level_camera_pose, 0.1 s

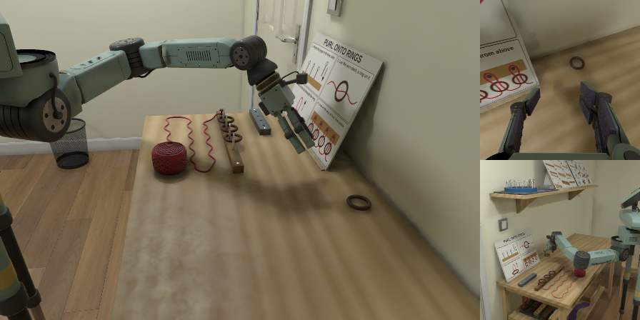R 172 355 754, 60 75 -28, -31 -11 -95, 69. Base. Camera 462, 2 49 87, 100 -4 0
R543589438560575472469489405069 B500500500

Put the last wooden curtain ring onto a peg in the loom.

R553590429560575471468490406069
